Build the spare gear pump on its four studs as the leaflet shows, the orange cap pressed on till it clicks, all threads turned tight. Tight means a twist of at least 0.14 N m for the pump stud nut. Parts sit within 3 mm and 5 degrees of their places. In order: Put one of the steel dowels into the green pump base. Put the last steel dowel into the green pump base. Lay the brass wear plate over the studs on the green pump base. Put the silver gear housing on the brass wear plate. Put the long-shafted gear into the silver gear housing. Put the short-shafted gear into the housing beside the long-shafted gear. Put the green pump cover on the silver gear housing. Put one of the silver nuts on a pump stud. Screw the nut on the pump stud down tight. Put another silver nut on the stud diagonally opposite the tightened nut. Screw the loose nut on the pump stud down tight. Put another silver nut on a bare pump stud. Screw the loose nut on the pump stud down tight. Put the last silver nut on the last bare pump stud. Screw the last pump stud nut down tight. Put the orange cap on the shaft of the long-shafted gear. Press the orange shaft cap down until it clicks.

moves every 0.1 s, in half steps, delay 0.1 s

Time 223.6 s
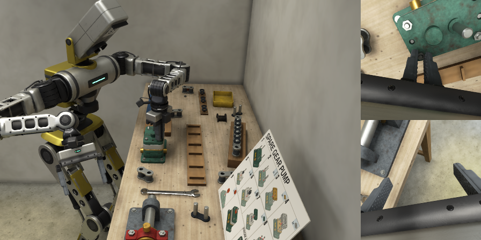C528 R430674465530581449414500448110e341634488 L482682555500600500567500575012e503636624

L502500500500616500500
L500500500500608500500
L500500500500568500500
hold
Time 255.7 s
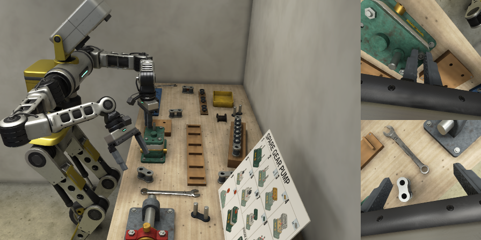C528 R465674503549581467445500416110e375635485 L469681579500600500462500592012e460635650

L502504500502620502500
L502504500500618500500
L502504500500618500500
L502504500500618500500
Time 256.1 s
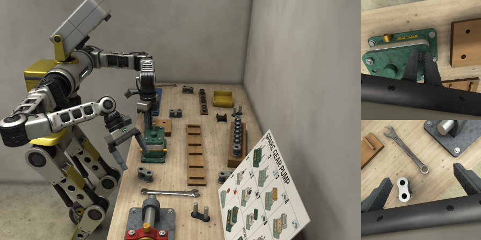C528 R465674503550581467445500416110e375635485 L469681579500600500548500588012e460634650

L502504500500610500500
L502504498500570500500
hold
hold
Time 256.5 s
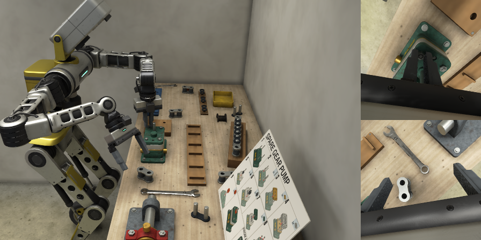C528 R465674503550581467445500416110e375635485 L469681579500600500595500533012e460633650

hold
L500500500500500500500
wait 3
L500502498500500500510
L502504498500492500500
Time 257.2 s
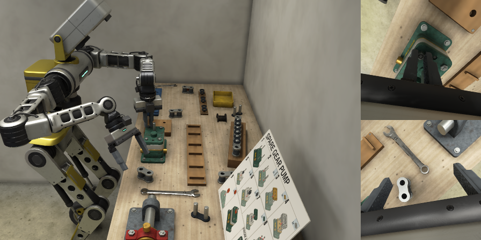C528 R465674503549581467445500416110e375635485 L469681579500600500595500531012e460633650

L502502500500450500500
L500500500500408500500
L500498500500388500500
L500498500500384498500
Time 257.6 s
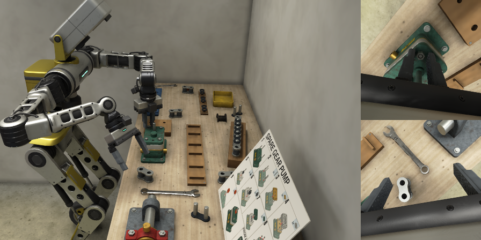C528 R465674503549581467445500416110e375635485 L470682579500600500579500562022e460634650

L500498500500384498500
L500500500500384500500
L500500500500384500500
L500500500500384500500
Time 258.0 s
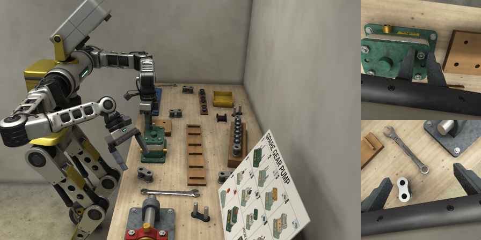C528 R465674503549581467445500416110e375635485 L470681579500600501503499600022e460633650

L500500500500384500500
L500500500500382498500
L500500500500382498500e500506498
L500500500500384498500
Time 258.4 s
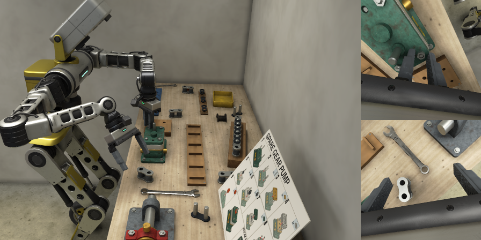C528 R465674503549581467445500416110e375635485 L470681579500600501425499566022e460633650

L500502500498384500500
L500500500498384500500
L500500500500384500500
L500500500500384500500
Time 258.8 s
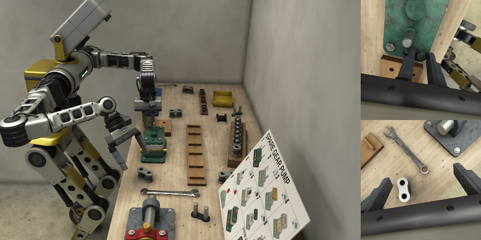C528 R465674503549581467445500416110e375635485 L470681579500600500401500486022e460634650

L500500500500384498500
L500500500500384498500
L498500500500384500500
L500500500500384500500
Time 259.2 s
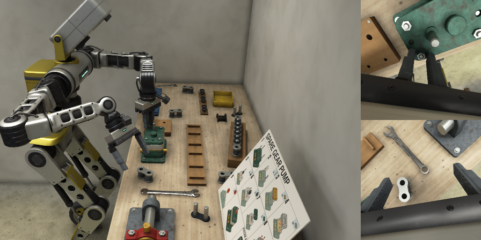C528 R465674503549581467445500416110e375635485 L470681579500600500447501415022e460634650

L500500500500384500500e500508498
L500500500500384500500
L500500500500384500500
L500500500500390498500
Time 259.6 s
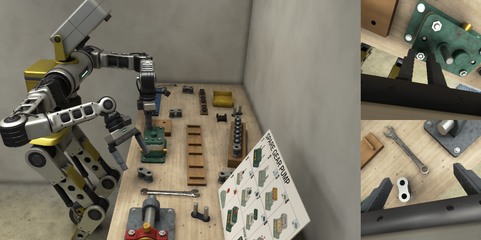C528 R465674503549581467445500416110e375635485 L470681579500600500531500405022e460635650

L500500500500432498500
L500500500500476500478
hold
L502500500500508500500
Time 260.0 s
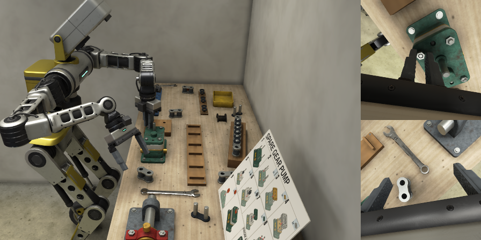C528 R465674503549581467445500416110e375635485 L469681579500600500574500433012e460635650

L502500500500550500500
L502500500500592500500
L502500500500612500500
L502500500500616500500
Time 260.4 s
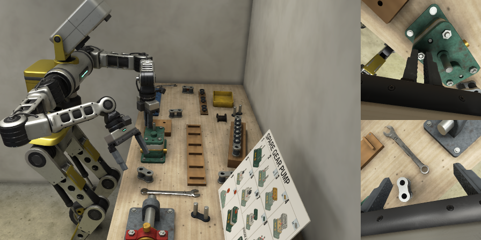C528 R465674503550581467445500416110e375635485 L469681579500600500547500412012e460635650

L502500500502618500500
L502500500502618500500
L502500500500616502500
L502500500500616502500
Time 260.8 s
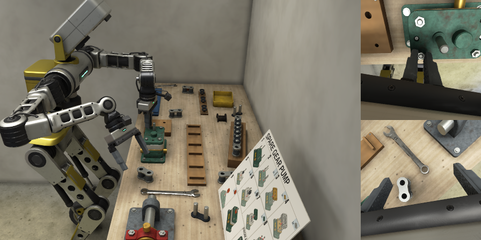C528 R465674503549581467445500416110e375635485 L469681579500600500462501407012e460634650

L502500500500618500500
L500500500500618500500
L500500500500616500500
L500500500500616500500
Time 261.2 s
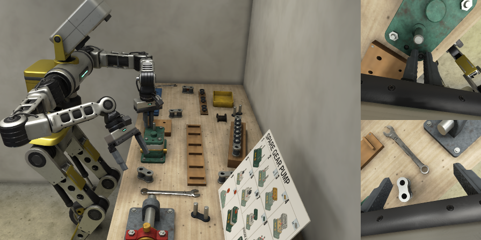C528 R465674503549581467445500416110e375635485 L469681579500600500405500470012e460634650

L500500500500616500500
L500500500500616502500
L500500500500616502500
L500500500500616500500
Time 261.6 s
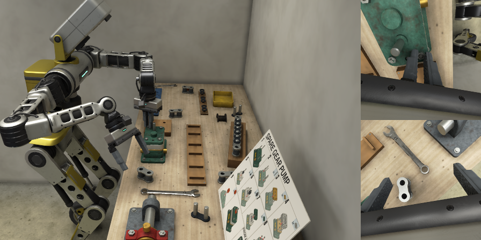C528 R465674503549581467445500416110e375635485 L470681579500600500415500553012e460633650

L500500500502618500500
L500500500502618500500
L500500500500616502500
L500500500500616502500
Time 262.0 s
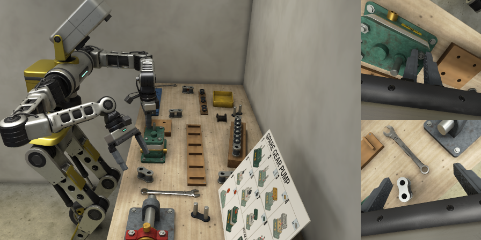C528 R465674503549581467445500416110e375635485 L470681579501600500487500599012e460633650

L500500500500616500500
L500500500502616500500
L500500500502616500500
L500500500500608500500
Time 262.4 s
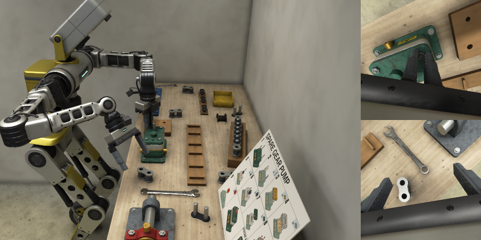C528 R465674503549581467445500416110e375635485 L470682579500600500567500574012e460633650

L500500500500568500500
L500500500500526500500
hold
hold
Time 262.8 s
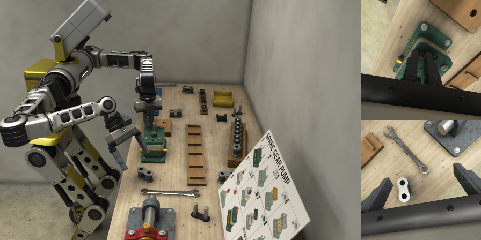C528 R465674503549581467445500416110e375635485 L470682579500600500595500530012e460633650

L500500500500500500510
L500500500500492500500
L500500500500452500500
L500500500500408500500e500508498
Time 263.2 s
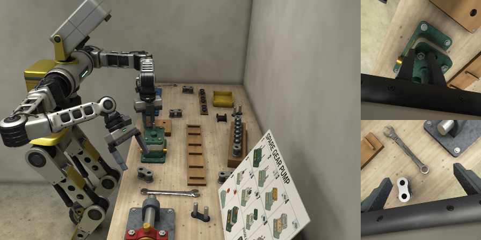C528 R465674503549581467445500416110e375635485 L470682579500600500595500532022e460633650

L500500500500388500500
L500502500500384500500
L500502500500382500500
L500500500500384500500
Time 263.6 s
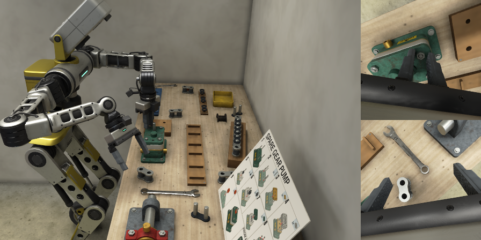C528 R465674503549581467445500416110e375634485 L470682579500600500546500589022e460634650

L500500500500384498500
L500500500500384498500
L500500500500384500500
L500500500500384500500
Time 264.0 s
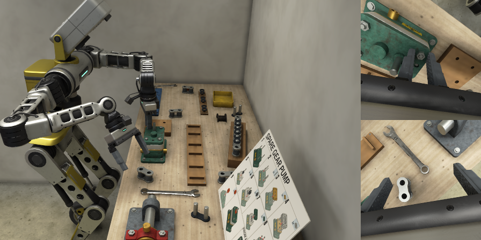C528 R465674503549581467445500416110e375634485 L470682579500600501462500592022e460633650

L500500500500384498500
L500500500500384498500
L500500500500384500500
L500500500500382500500e500508500
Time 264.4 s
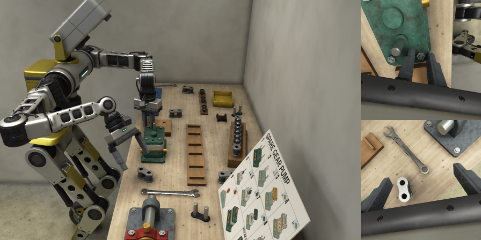C528 R465674503549581467445500416110e375634485 L470682579500600501405500530022e460633650

L500500500500382498500
L500500500500384498500
L500498500500384498500
L500500500498384500500
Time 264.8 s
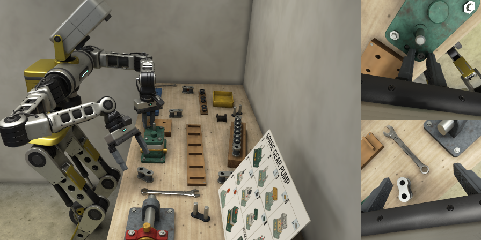C528 R465674503549581467445500416110e375634485 L470682579500600501416501446022e460634650

L500500500498384500500
L500500500500384500500
L500500500500384500500
L500500500500384500500
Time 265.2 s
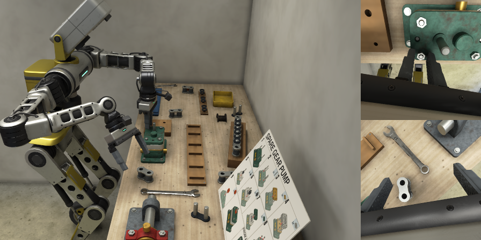C528 R465674503549581467445500416110e375634485 L470682579500600500487500401022e460634650

L500500500500384500500
L500500500502392500500
L500500500502432500500
L500500500500474498478
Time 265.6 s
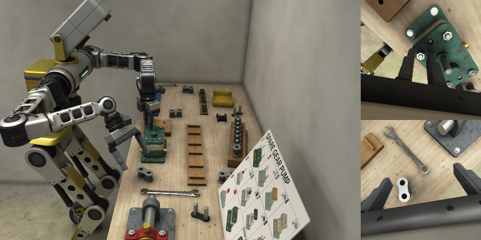C528 R465674503549581467445500416110e375634485 L470682579500600500566500425022e460635650

hold
L500500500500510500500
L500500500500550500500e502506500
L500500500500592500500
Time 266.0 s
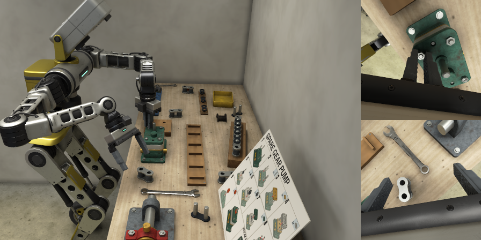C528 R465674503549581467445500416110e375634485 L470682579500600501572500431012e460634650

L500500500500612502500
L500500500500616502500
L500500500500616500500
L500500500500616500500
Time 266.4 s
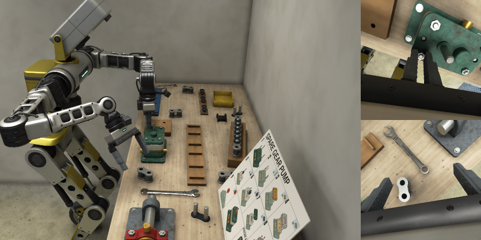C528 R465674503549581467445500416110e375635485 L470682579500600500504500400012e460635650

L500500500502616500500
L500500500500616500500
L500500500500616500500
L500500500502616500500
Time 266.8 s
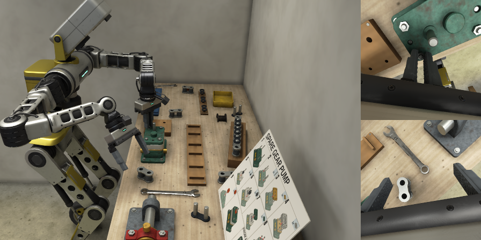C528 R465674503549581467445500416110e375635485 L470682579500600500426500432012e460634650

L500500500502618502500
L500500500500618502500
L500500500500616500500
L500500500500616500500
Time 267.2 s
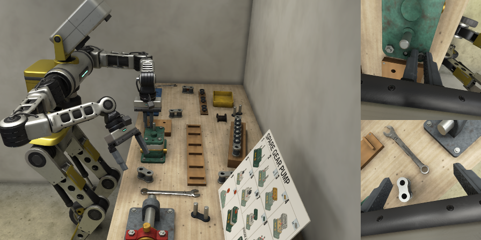C528 R465674503549581467445500416110e375635485 L470682579500600500401500513012e460634650

L500500500500616502500
L500500500500616502500
L500500500500616500500
L500500500500616500500
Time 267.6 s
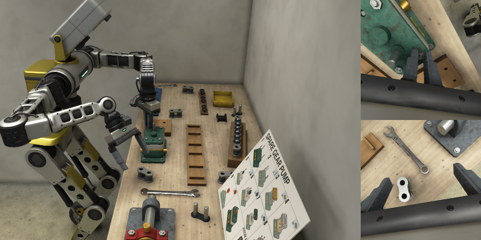C528 R465674503549581467445500416110e375635485 L470682579500600500446500584012e460633650

L500500500500616500500
L500500500502616500500
L500500500502616500500
L500500500502616500500
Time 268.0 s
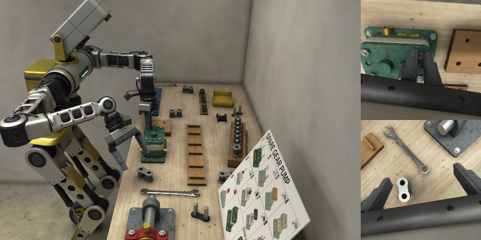C528 R465674503549581467445500416110e375635485 L470682579500600500530500595012e460633650

L500500500502616502500
L500500500500608502500
L500500500500568500500
L500500500500526500500
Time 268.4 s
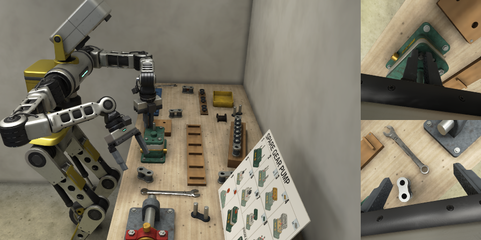C528 R465674503549581467445500416110e375635485 L470682579500600500591500541012e460633650

hold
hold
L500500500500500500510
L500500500500492500500
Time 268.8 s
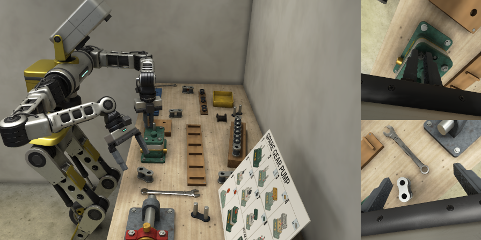C528 R465674503549581467445500416110e375635485 L470682579500600500595500530012e460633650

L500500500500450500500
L500500500500408500500e500508498
L500500500500388500500
L500500500500384500500
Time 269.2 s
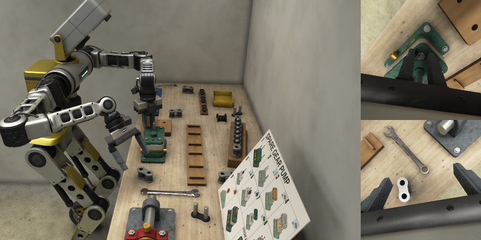C528 R465674503549581467445500416110e375635485 L470682579500600500579500561022e460633650

L502500500500384498500
L502500500500384498500
L500500500500384500500
L498500500500384500500
